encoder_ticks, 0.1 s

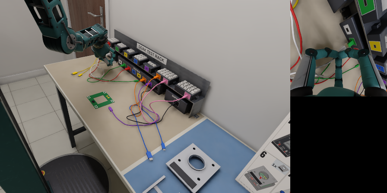R joints -32 9 79 26 -62 75, 476 243 60, 56 0 -83, 41 -87 28, 0, tips 0 -9 136, 5 3 135, -9 5 137. Torso joints 813. Base. Camera -30 -603 554, 56 57 -60, 76 -64 9
1686,2147,2951,2340,1337,2901,0,0,-9,136,5,3,135,-9,5,137,813,0,0,2048

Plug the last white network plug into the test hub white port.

1646,2193,2802,2323,1498,2877,0,0,-2,131,-3,-2,128,2,-1,127,813,0,0,2048
